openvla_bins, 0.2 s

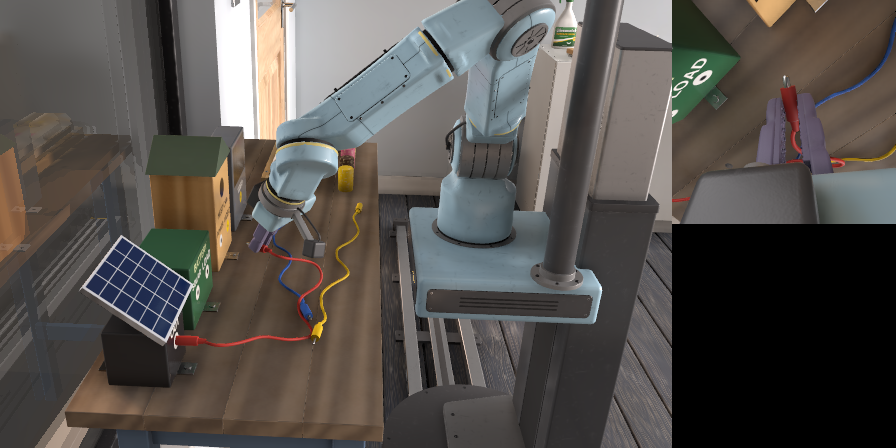R -120 29 1060, -42 68 60, 54 -35 77, 11. Base. Camera 553, 2 -90 -43

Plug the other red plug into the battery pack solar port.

125 141 108 130 90 111 1 128 128 128
